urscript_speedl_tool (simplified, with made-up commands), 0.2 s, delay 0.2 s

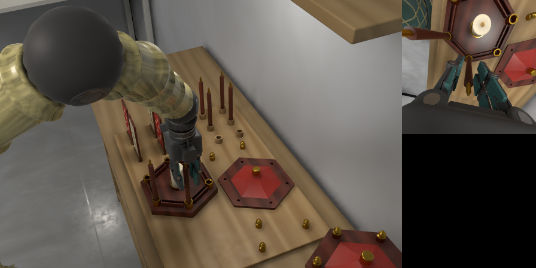R -79 824 800, -1 100 -1, 93 1 37, 32. Base. Camera 974, -3 65 76, 100 5 0

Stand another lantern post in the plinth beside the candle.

speedl(in_tool([-0.002, 0.000, -0.039, 0.00, 0.00, 0.00]), a=5)
rq_move(183)
set_base([0.000, 0.000, 0.00])
